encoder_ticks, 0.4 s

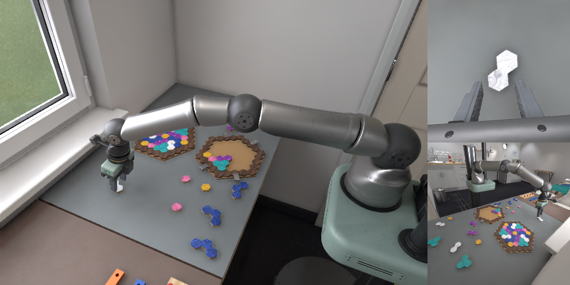R joints -14 77 8 34 -12 58 17, 784 205 40, 20 1 -98, 6 -100 0, 41. Torso joints 529. Base. Camera 241 708 748, 30 -73 -62, -92 -40 3
1891,2921,2141,2437,1913,2712,2238,41,529,0,0,2048

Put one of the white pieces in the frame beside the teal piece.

1890,2943,2139,2425,1913,2702,2238,41,529,0,0,2048
